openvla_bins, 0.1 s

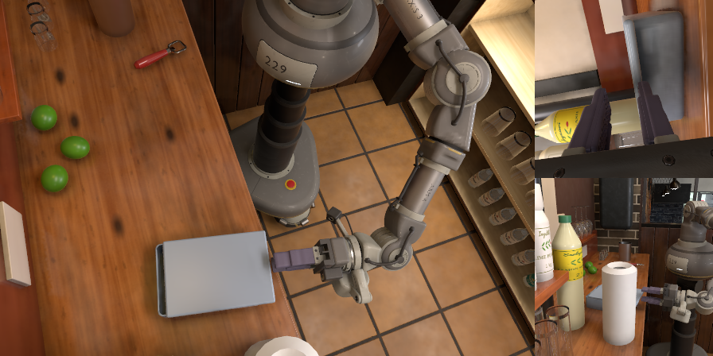R 22 161 770, -99 9 -14, -10 39 92, 30. Camera 834, 12 -39 -91

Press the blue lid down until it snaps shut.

124 128 127 128 128 128 82
